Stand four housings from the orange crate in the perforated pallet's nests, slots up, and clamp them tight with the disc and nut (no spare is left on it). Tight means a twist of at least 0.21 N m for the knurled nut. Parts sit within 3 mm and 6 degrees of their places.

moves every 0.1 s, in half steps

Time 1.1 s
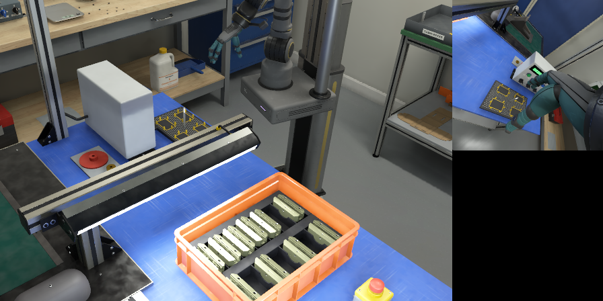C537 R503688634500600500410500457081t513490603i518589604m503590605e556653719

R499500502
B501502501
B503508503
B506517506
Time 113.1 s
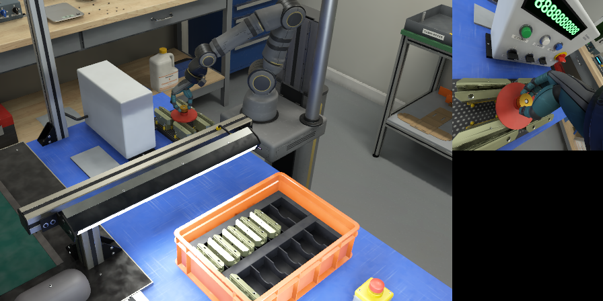C537 R466739634515599493402515510020t505522603i520552605m503557606e554655654

Rt518526490m500488495
hold
Rt509514497i498492497m500495498
R498498499t498500500i500499500m501502501
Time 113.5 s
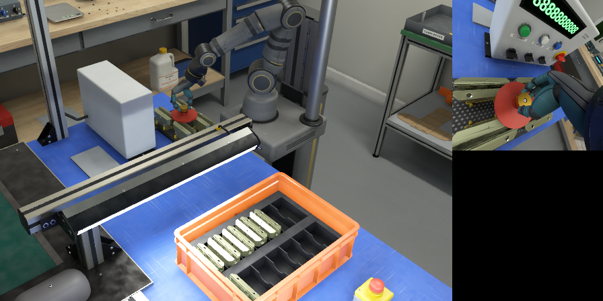C537 R466738634515599493402515511021t507521604i519554605m503555605e554655654

Rt498499500i501500500m501503501
R500496500t499499500i501500500m500503501
R500486500500498497500t500499500i500501500m500503500
R500468500500494494500t500498500i500502500m500503500
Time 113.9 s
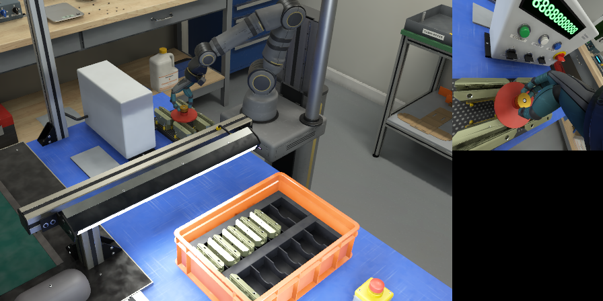C537 R466737634516599493402516511026t505519604i520556606m503559606e554655654

R509442502501488490500t503493500i499509499m500508499
R527418505503482481500t505488501i499516499m500512500
R546402507505476475500t506488500i498516499m500512499
R559396510506476471500i498509500m500508500
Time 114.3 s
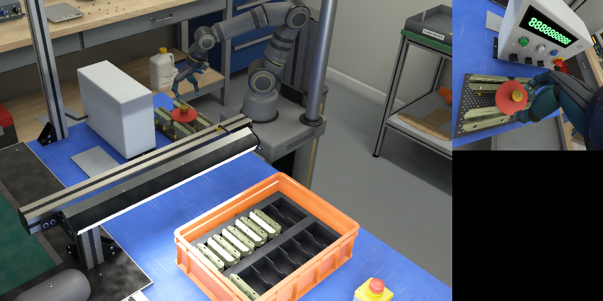C537 R472723635526596497403526501051t510508604i519572605m503571605e559656656

R558408509506478474500t503496500m500503500
R546428507505484478500
R530454504504488485500
hold
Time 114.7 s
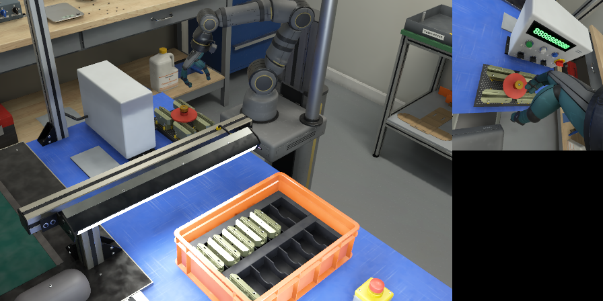C537 R480712637537593503407537492055t512505604i518573605m503573605e563658658

R504492501
hold
hold
R497500500
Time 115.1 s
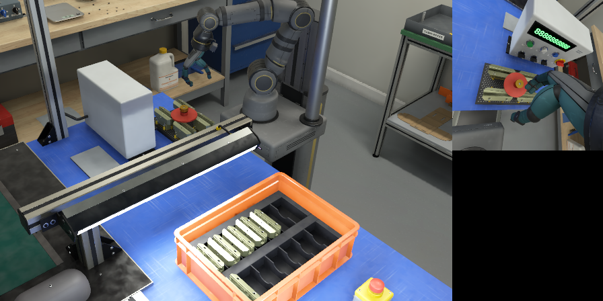C537 R480711637537593503408538492055t512505604i518573605m503573605e563658659

hold
hold
hold
hold
